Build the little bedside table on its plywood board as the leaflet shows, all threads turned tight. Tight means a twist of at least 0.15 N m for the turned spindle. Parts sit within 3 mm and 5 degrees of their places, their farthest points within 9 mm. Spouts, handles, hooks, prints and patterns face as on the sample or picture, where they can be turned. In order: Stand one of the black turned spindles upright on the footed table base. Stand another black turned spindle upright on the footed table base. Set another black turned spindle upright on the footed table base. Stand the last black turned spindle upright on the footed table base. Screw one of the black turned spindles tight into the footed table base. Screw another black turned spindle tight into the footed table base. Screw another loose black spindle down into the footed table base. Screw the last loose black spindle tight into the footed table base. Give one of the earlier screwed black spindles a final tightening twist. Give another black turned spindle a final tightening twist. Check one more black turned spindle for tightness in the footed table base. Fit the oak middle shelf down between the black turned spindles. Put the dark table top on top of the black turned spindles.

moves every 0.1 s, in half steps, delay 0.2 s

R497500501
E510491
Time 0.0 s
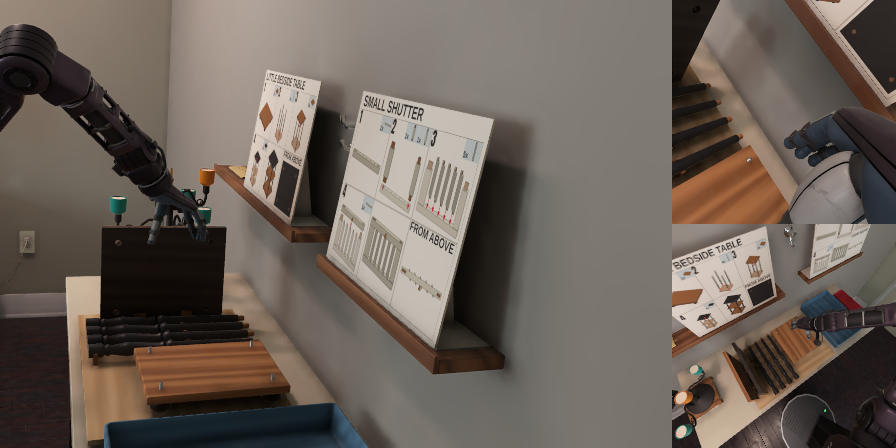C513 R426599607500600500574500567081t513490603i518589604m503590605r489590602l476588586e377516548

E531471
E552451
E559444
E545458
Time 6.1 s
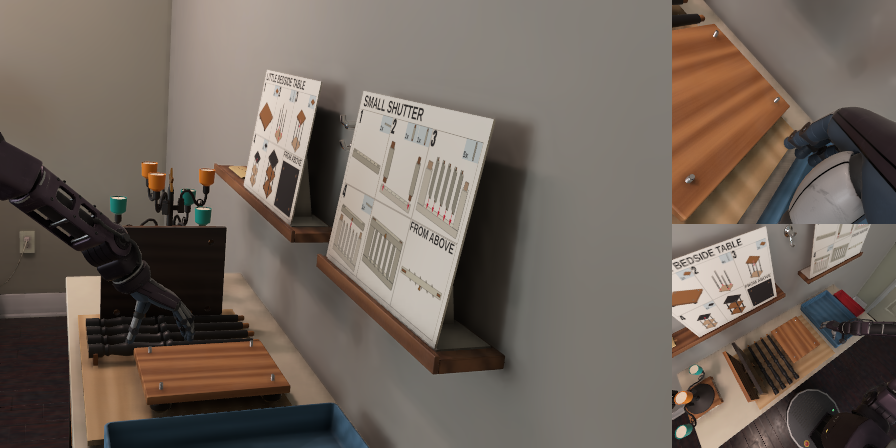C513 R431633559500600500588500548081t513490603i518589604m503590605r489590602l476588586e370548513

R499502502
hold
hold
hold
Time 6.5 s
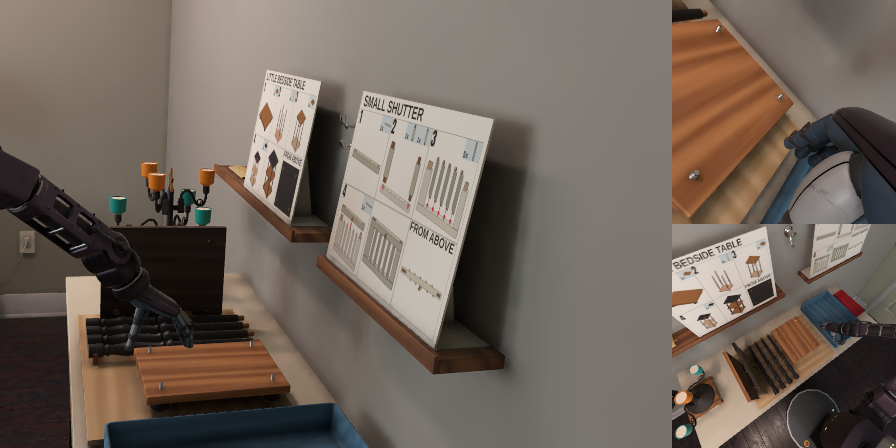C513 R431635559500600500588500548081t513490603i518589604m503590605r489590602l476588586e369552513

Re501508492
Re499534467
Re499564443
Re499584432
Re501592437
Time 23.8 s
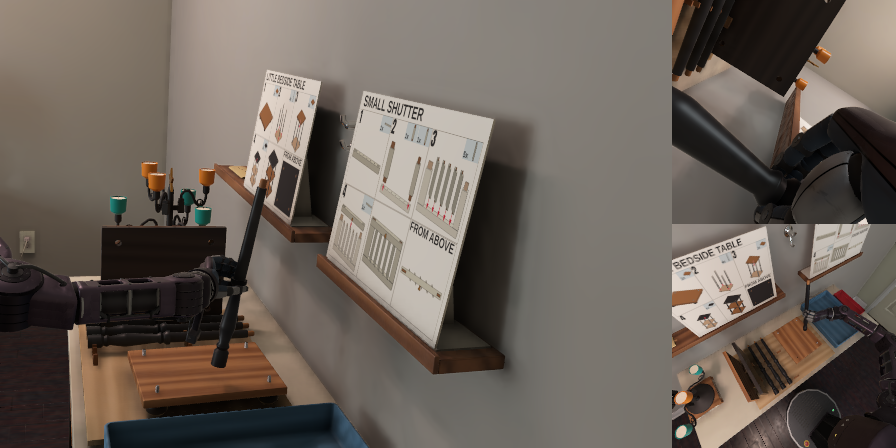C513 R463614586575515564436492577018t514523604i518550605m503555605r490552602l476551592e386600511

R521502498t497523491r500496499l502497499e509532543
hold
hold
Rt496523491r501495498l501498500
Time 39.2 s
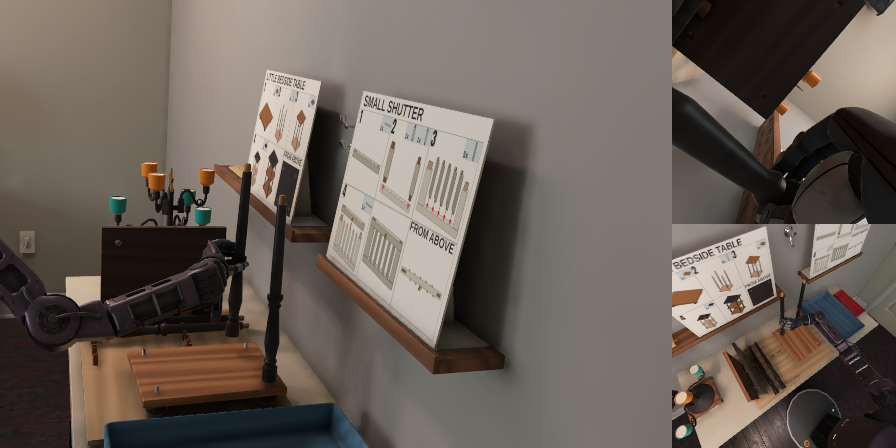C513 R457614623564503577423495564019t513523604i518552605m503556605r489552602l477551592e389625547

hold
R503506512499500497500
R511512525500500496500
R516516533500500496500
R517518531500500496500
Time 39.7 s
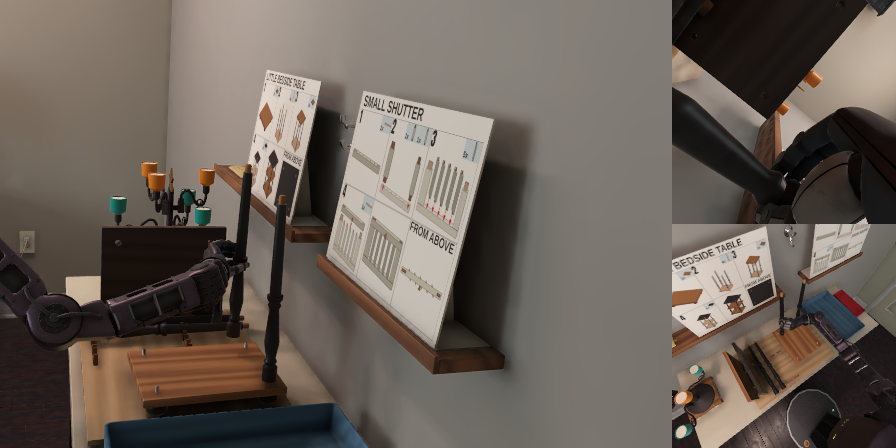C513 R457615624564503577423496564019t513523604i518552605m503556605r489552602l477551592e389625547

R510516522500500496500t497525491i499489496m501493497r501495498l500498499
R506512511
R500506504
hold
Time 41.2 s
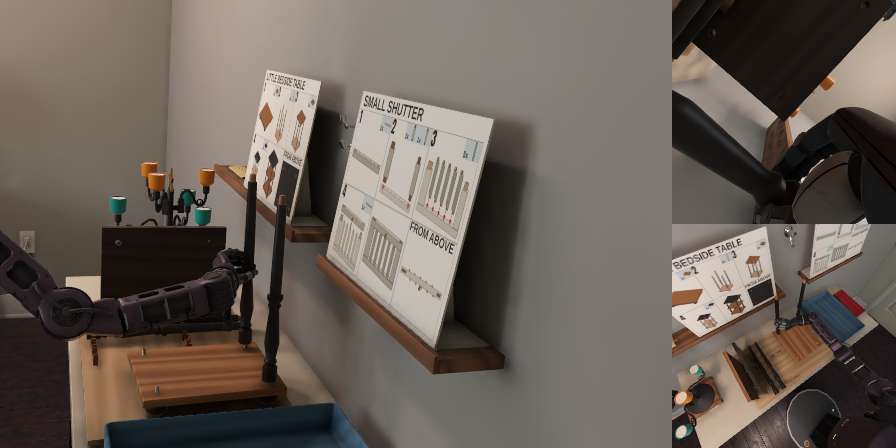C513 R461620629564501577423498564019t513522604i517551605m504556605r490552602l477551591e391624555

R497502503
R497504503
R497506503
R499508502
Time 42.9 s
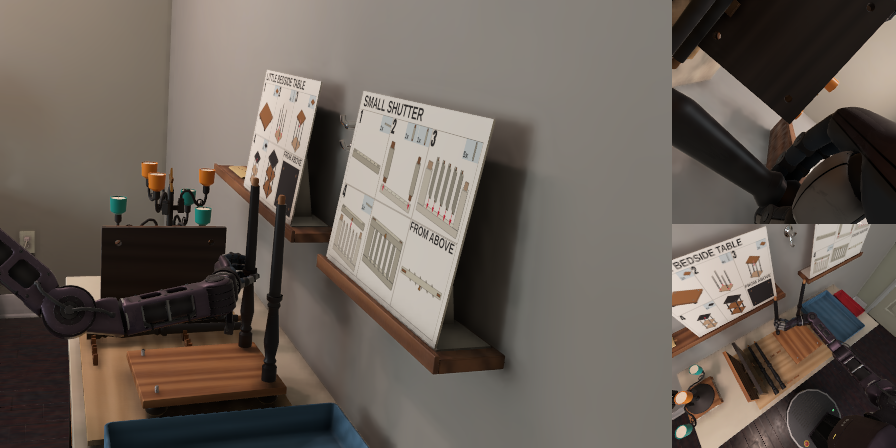C513 R462622630563502577423498563021t513520605i517552605m504556605r489553602l477551591e392623556

Rt499488499i500515500m500511500r500511500l500515501
Rt500492500i500511500m500507500r500511500l500512500
Rt500497500r500506500l500506500
Rr500503500
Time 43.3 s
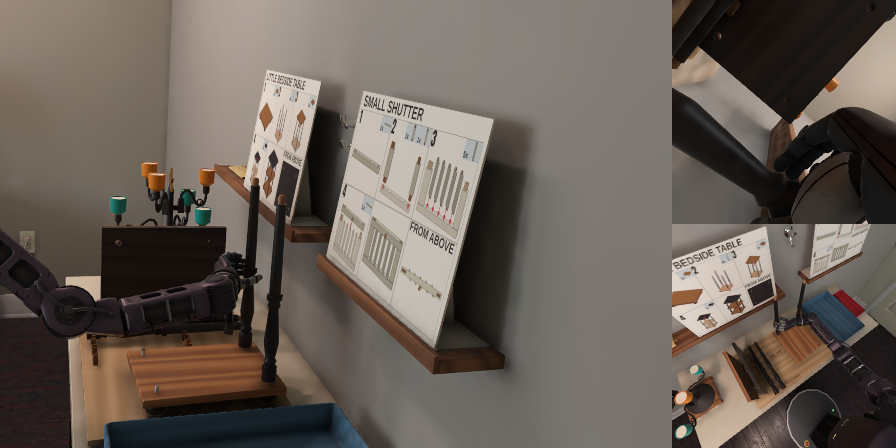C513 R462622630563502577423498564042t513511604i517566605m504567605r489564602l477566592e392623556

Rt500501500
Rl500501500
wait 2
R476500481497502503500
R454502465495502507500
R438508473489502515500
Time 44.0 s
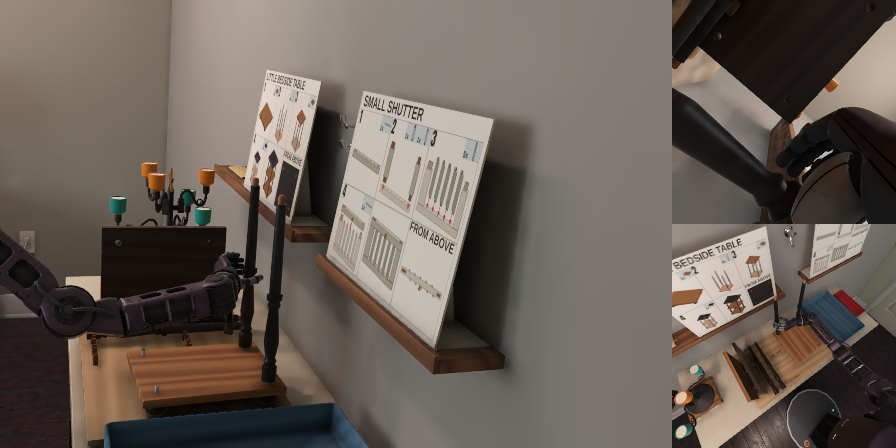C513 R462622630564502577423498564045t513511604i517568605m504568605r489568602l477570592e392623556

R434514497484504526500
R434520517479504532500
R435522524478506536500
R439522524478506536500
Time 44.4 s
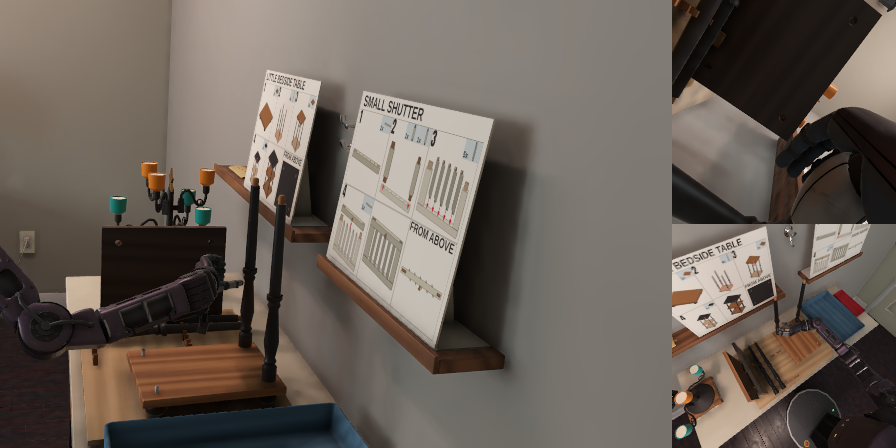C513 R451625626564517575425494566045t513511604i517568605m504568605r489568602l477570592e386628546

R439522524478506536500
R443522525478504534500
R446522529478504536500
R450522528479504537500
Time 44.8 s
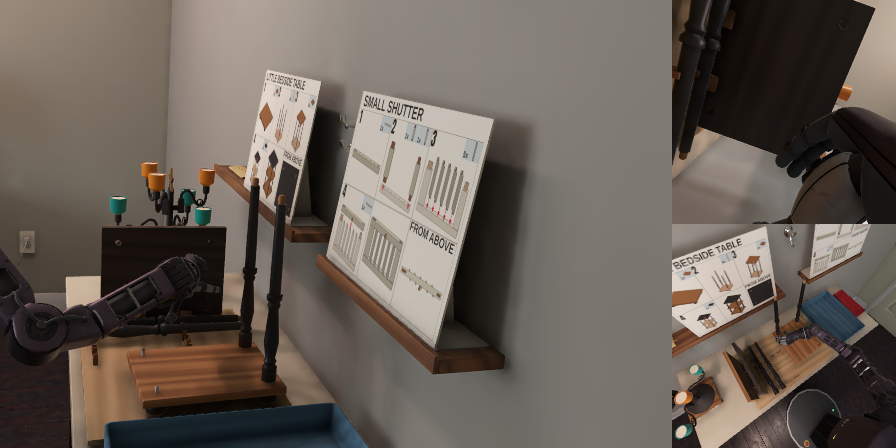C513 R439630630560543567430487571045t513511604i517568605m504568605r489568602l477570592e384628540

R454522530479506537500
R456524531479506537500
R458522532479506537500
R460524531479506537500
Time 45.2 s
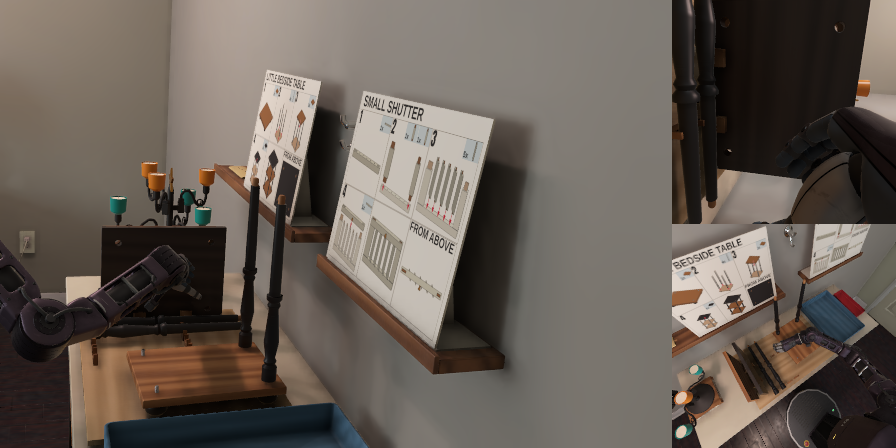C513 R429636635549565558437481575045t513511604i517568605m504568605r489568602l477570592e386626541

R464524532482506536500t500501500
R466524533481506538500
R469524536481506538500t500502500i500499500r500499500l500499500
R473524536481506538500t500506500i500497500m500499500
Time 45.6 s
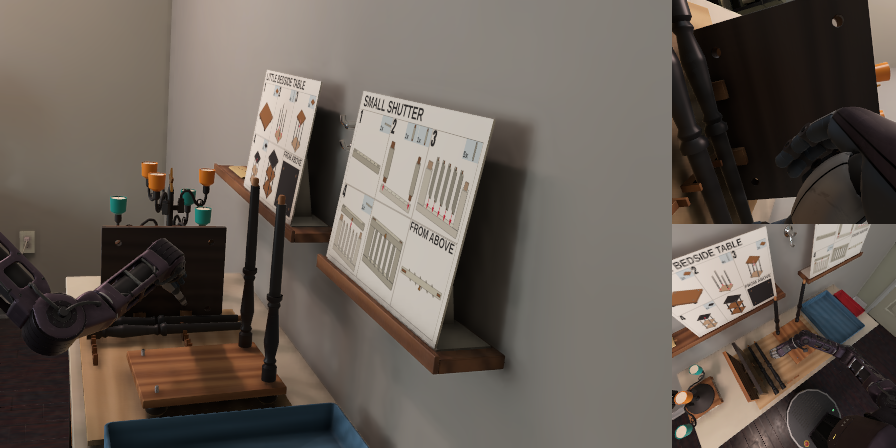C513 R422641641533582546445477580044t513511604i517568605m504568605r489568602l477570592e388626548

R475526537482506536500t500501500i501500500m499500500l500499500
R477524538484506537500t500506500i500496500m500498500
R477526538484506537500t500499500i500499500m499500500r500499500l500499500
R479524537485504535500m500499500
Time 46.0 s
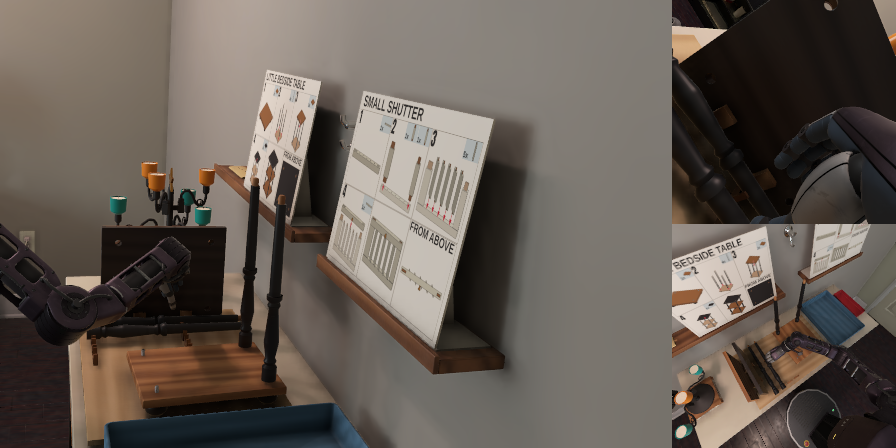C513 R416647647512593534455475585040t513514604i518566605m503567605r489567602l477569592e390625557

R481522533486504533500t500497500i500501500m500499500
R486516527489504526500e506488536
R490512518493504516500e508486521
R494506508497502507500
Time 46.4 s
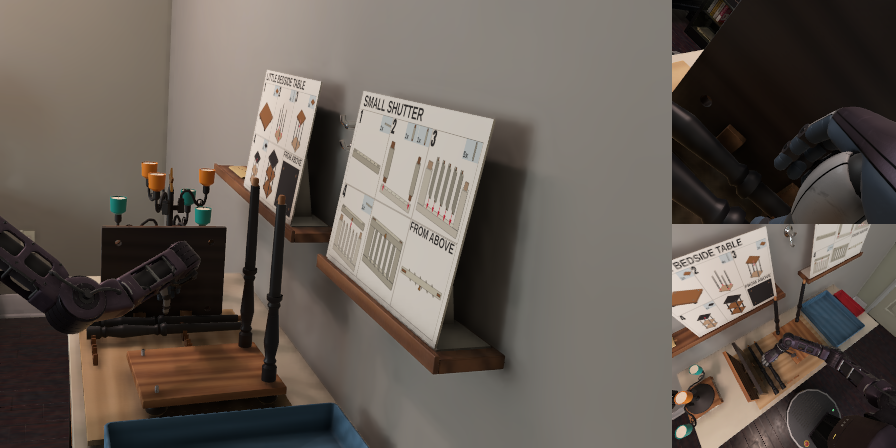C513 R412652654490596524464474589040t513514604i517565605m503566605r489566602l477568592e391624568

hold
R497498501500500500500
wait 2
R498522499
R496546498
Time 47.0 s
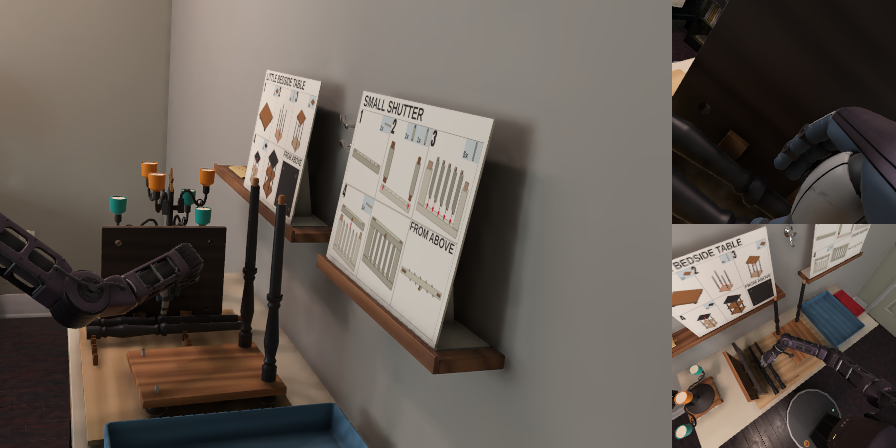C513 R411653655485596522466474590040t513513604i517566605m503566605r489566602l477568592e391622571

R496558498
R497554501499500497500
R497546501
R497538501
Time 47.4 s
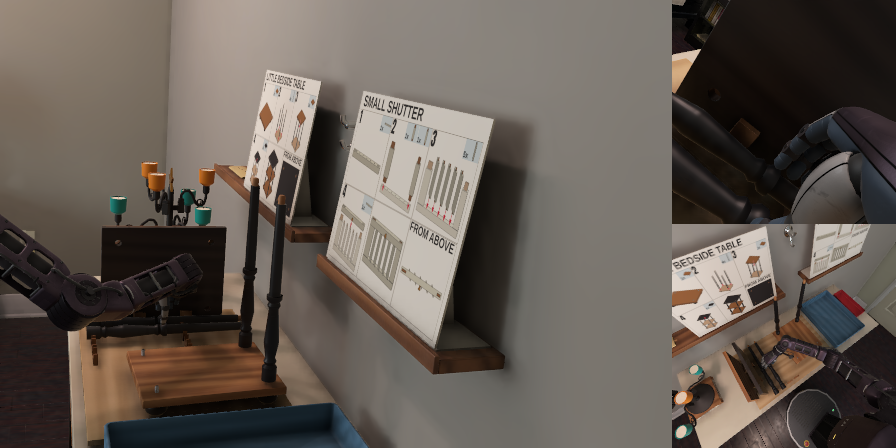C513 R411660655485596522466474590040t513513604i517566605m503566605r489566602l477568592e390624571

R497524501
R498510499500502500500
hold
Rt500505500i500495500m500495500r500495500l500496500
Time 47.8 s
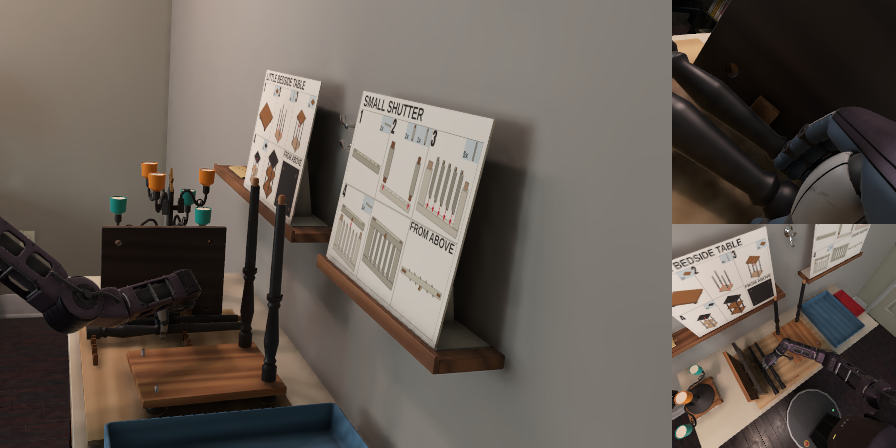C513 R411668655486597522466474590040t513513604i517566605m503566605r489566602l477568592e388626573

hold
Ri500495500m500495500r500495500l500496500
Rt500504500i500495500m500495500r500495500l500496500
Ri500495500m500495500r500494500l500496500
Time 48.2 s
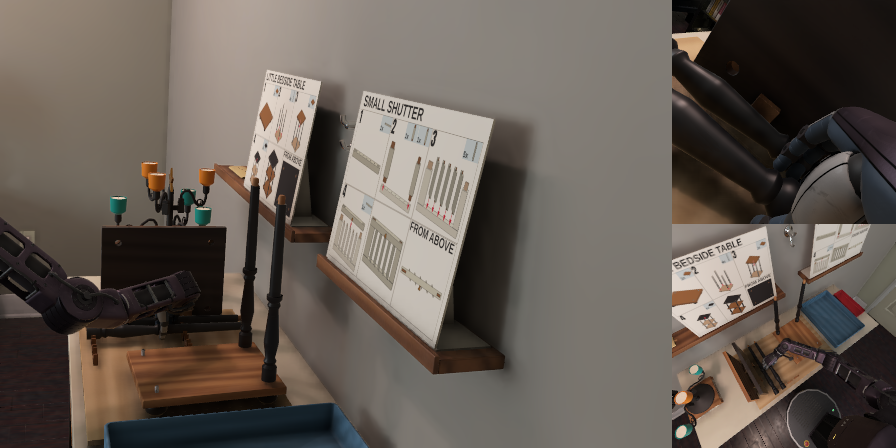C513 R411668655486597522467474591033t513516604i517562605m503562605r489563602l477565592e388626573

Rt500503500i500495500m500495500r500494500l500496500
Rt500499500i500495500m500501500r500494500l500496500
Ri500495500m500501500r500494500l500495500
Ri500495500r500494500l500495500
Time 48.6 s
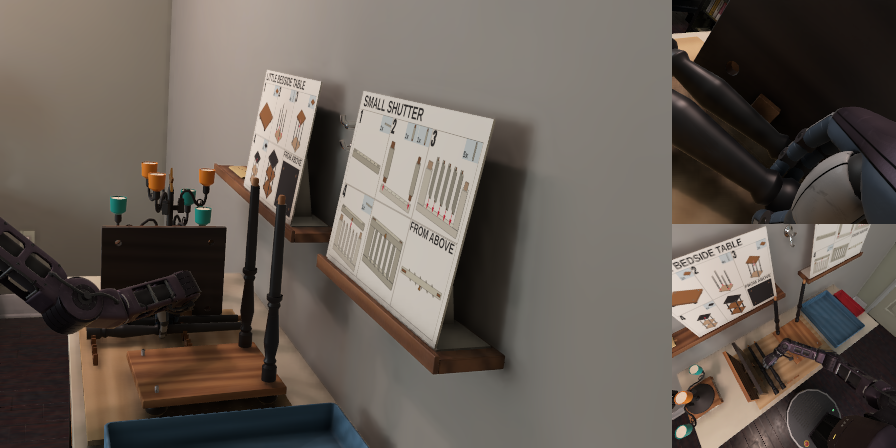C513 R411668655486597522467474591026t513519604i517556605m503558606r489556602l477561592e388626573

R497500501t500510498i500496499m500496499r500498499l500494500
Rt501520495i500491497m500493498r500495498l500496500
Rt502528491i500487495m500491497
Rt501521494i500489496m500494498r501495498
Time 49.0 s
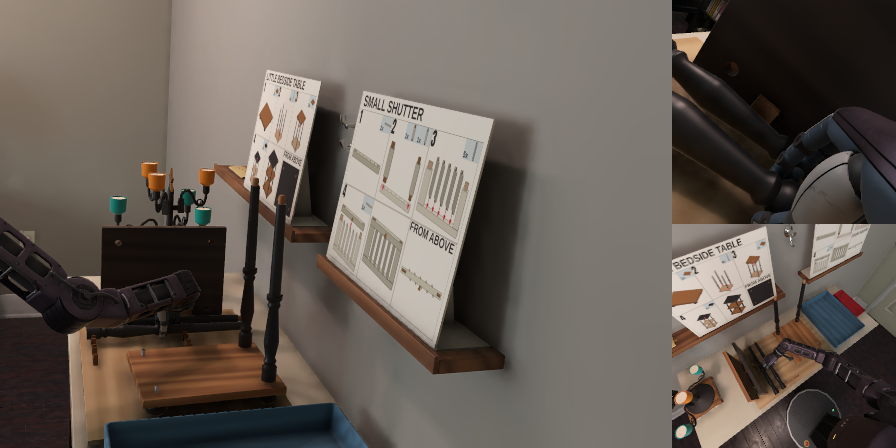C513 R411668655486597522467474591025t513518604i517553606m503559605r489553603l477554592e388626573

Rt500517495m500493498l500499500
Rt499516495
Rt499518494r500496499
Rt499521493i499488496m501493498
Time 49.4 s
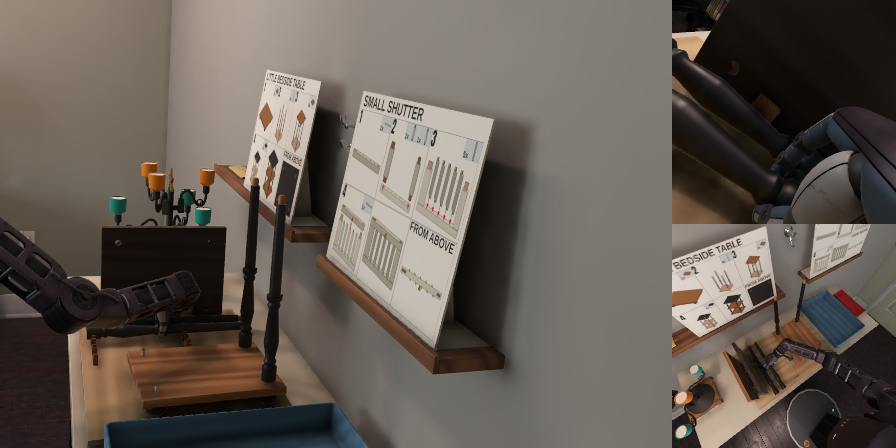C513 R411668655486597522467474591020t514522604i518552605m503557605r490552602l477552592e387626573

Rt499523492i499487495m501492498
Rt499521493i499488496m501493498r501495498
Rt498517495i500491497m500494498l500499500
R498482499r501496499
R499452497t498519494i500489496m500493497
R498428486503500493500t498517495i500490497m500494498
R492420464507500484500i500491497l501500500
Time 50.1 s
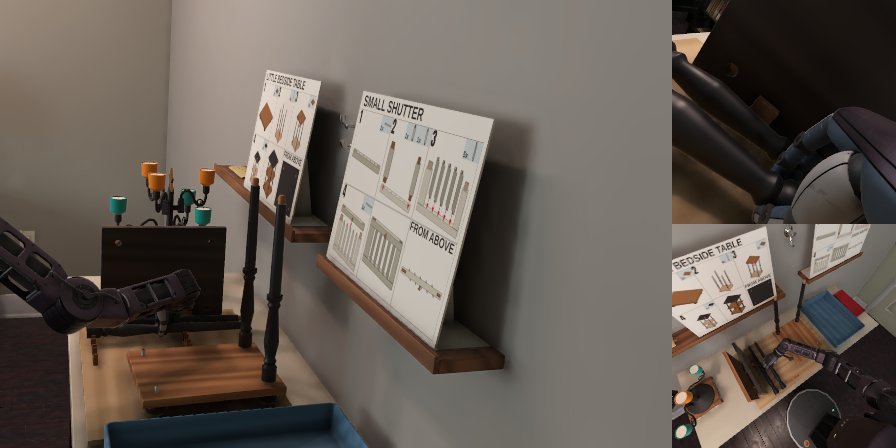C513 R411666655486597522467475591020t514522604i517552605m503556605r490552602l476551592e388626573

R486430437511500474500t498520494i500491497
R483442418514502469500t499523492i500489496m500493498r500495498
R480456411516502463500t499525490i499488495m501492497
R480460411517504462500
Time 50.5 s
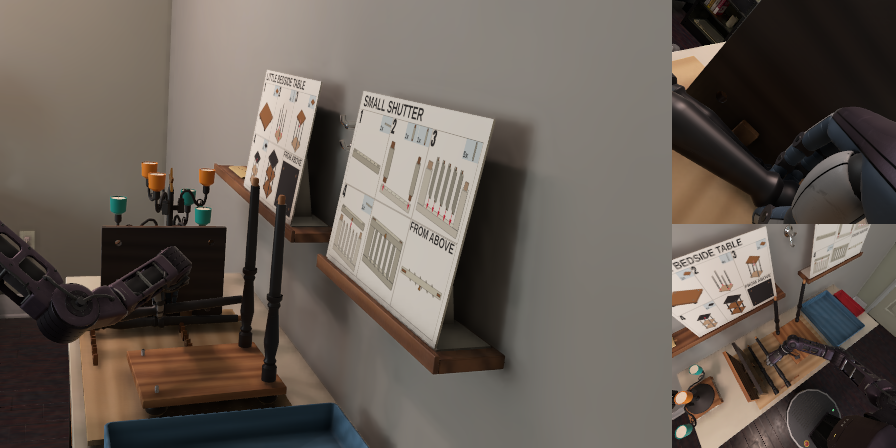C513 R410652647499596527464474590020t514521604i518551605m503556605r490552602l477552592e390626561

R483462409515504461500t499525491
R487462411514502463500
R490464413514502463500
R494464414515502461500
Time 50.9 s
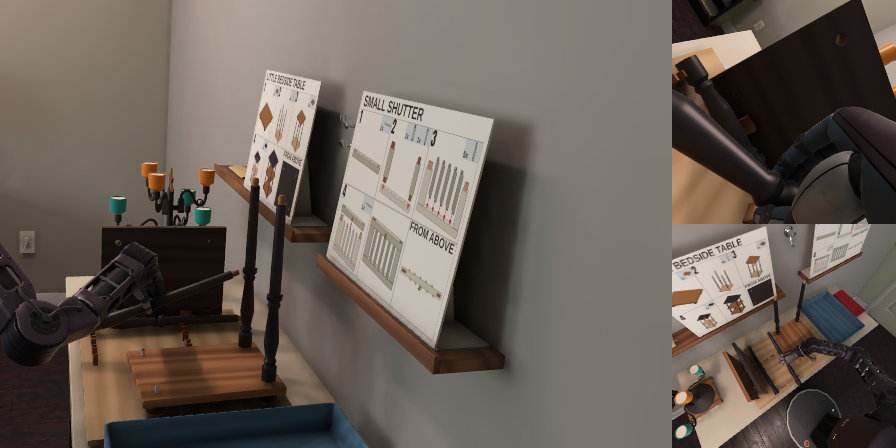C513 R408644629524590537460475588019t514522604i517551605m504556605r489552602l477551592e385626537

R498464414515504461500
R500464415513504460500
R503464418512504462500
R506466417513504460500
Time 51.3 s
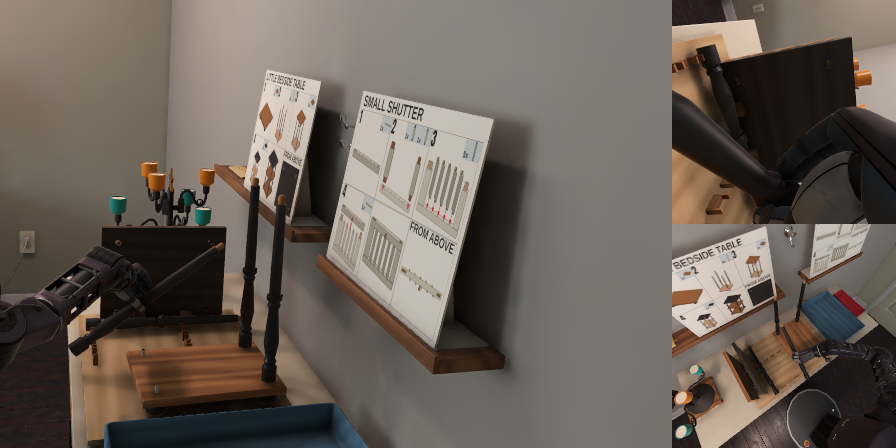C513 R408637612547576545455477586019t514522604i517551604m504556605r489552602l477551592e377619515

R506470431511502465500
R505480454506502476500
R504488476504502486500
R506492481503502488500t498525490i501490496r501496499
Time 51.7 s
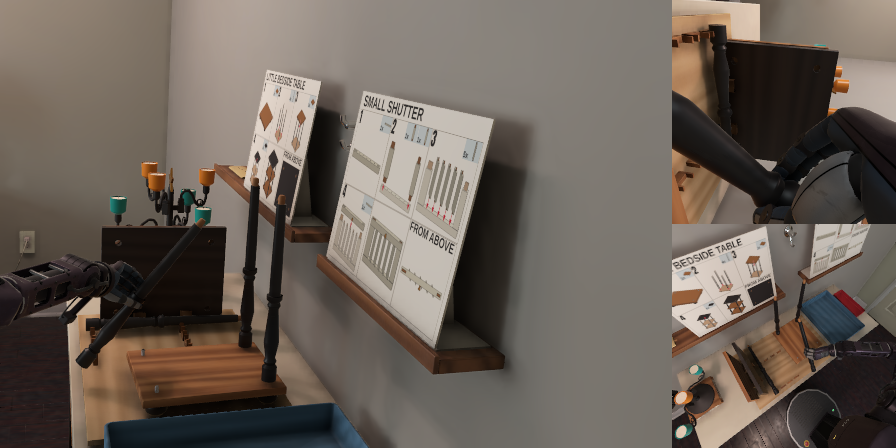C513 R410630596565558549452482586019t514522604i517551604m504555605r489552602l477551592e369599496

R504490480503502488500
R504490482504500491500
R502490486504500491500t498525491l500498499
R502492486502500490500
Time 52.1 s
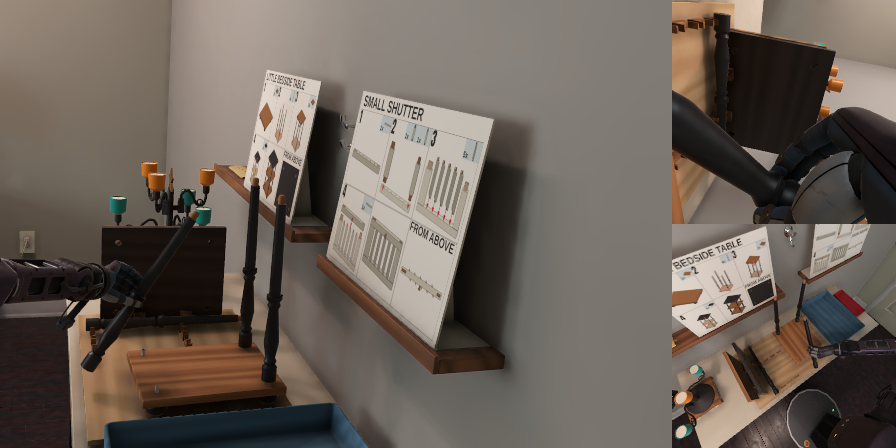C513 R411627592570551550451483586019t514522604i518551604m504556605r490552602l477552592e370587493

R503490477504502486500
R505488474505500485500
R507486470505500485500e452520479
R507486470505502485500e446534478
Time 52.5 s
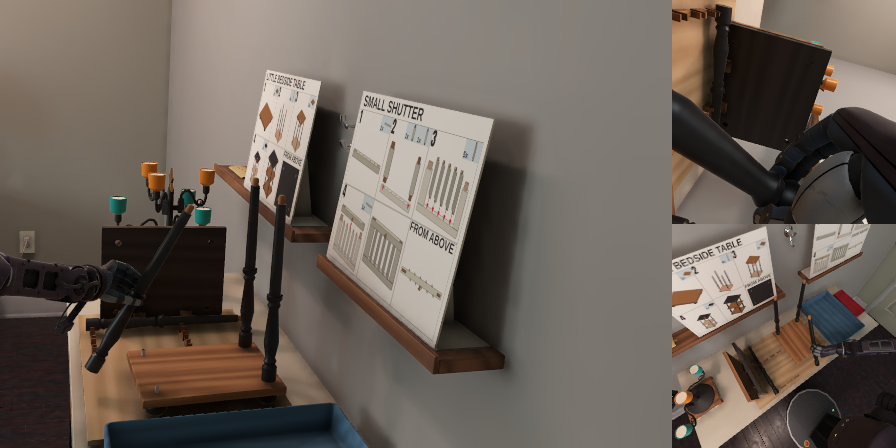C513 R412625588574544551451485586019t513522604i518551604m504556605r490552602l477551591e368581491

R511484465505504483500e438544477
R517472451507504475500e435530480
R521472437508502466500e427534483
R524470430510504463500e420550489
